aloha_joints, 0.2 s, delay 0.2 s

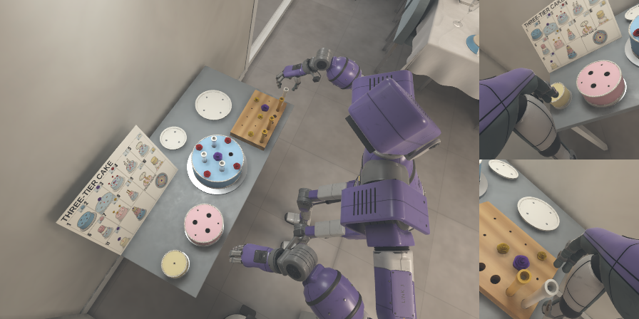R joints -7 41 43 121 55 -73 -2, 341 -461 893, 0 0 -100, 100 -9 0, 52, tips 15 13 124, 24 80 126, 6 81 125, -10 40 66. L joints -36 74 58 139 59 -64 40, 371 341 982, 0 0 -100, -100 0 0, 96, tips 15 12 123, 21 -106 124, 4 -106 125, -13 -107 122. Torso joints 443. Base. Camera 464 466 1901, 1 -44 -90, -98 -20 8
[-0.625, 1.296, 1.006, 2.431, 1.034, -1.113, 0.702, 1.00, 0.015, 0.012, 0.123, 0.021, -0.106, 0.124, 0.004, -0.106, 0.125, -0.013, -0.107, 0.122, -0.115, 0.714, 0.759, 2.111, 0.968, -1.276, -0.029, 0.54, 0.015, 0.013, 0.124, 0.024, 0.080, 0.126, 0.006, 0.081, 0.125, -0.010, 0.040, 0.066, 0.443, 0.000, 0.000, 0.000]

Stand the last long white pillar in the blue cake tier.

[-0.625, 1.296, 1.006, 2.431, 1.034, -1.113, 0.702, 1.00, 0.015, 0.012, 0.123, 0.021, -0.106, 0.124, 0.004, -0.106, 0.125, -0.013, -0.107, 0.122, -0.117, 0.689, 0.723, 2.088, 0.940, -1.232, -0.051, 0.16, 0.015, 0.032, 0.125, 0.024, 0.059, 0.126, 0.006, 0.061, 0.125, -0.010, 0.040, 0.066, 0.443, 0.000, 0.000, 0.000]
